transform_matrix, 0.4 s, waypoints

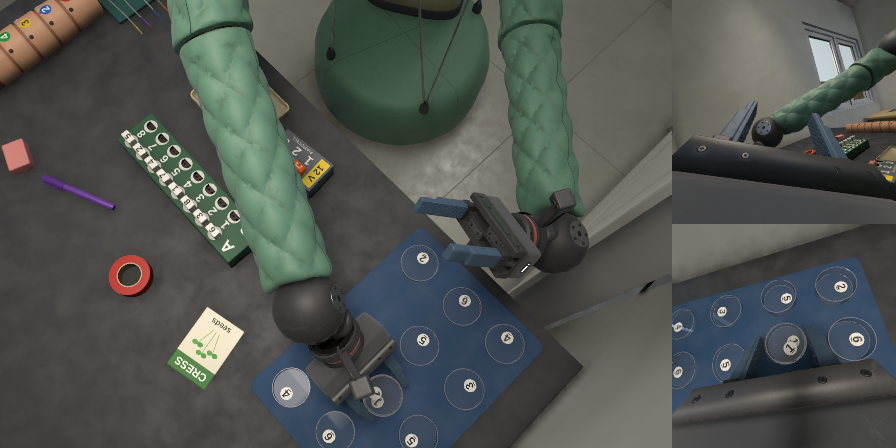R 1032 119 24, 34 57 -75, 84 -53 -3, 58. L 836 131 209, 27 -81 52, -75 -51 -41, 72. Camera 1072 61 881, -30 -7 -95, -24 97 0
right matrix: 0.416 0.845 0.337 1.032 0.622 -0.535 0.572 0.119 0.663 -0.028 -0.748 0.024; gripper: 0.058
left matrix: -0.601 -0.752 0.271 0.836 0.275 -0.513 -0.813 0.131 0.750 -0.414 0.515 0.209; gripper: 0.072

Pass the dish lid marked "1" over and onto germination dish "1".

right matrix: 0.432 0.845 0.317 1.032 0.647 -0.535 0.543 0.121 0.628 -0.030 -0.778 0.022; gripper: 0.055
left matrix: -0.602 -0.751 0.272 0.836 0.274 -0.513 -0.814 0.131 0.751 -0.415 0.514 0.209
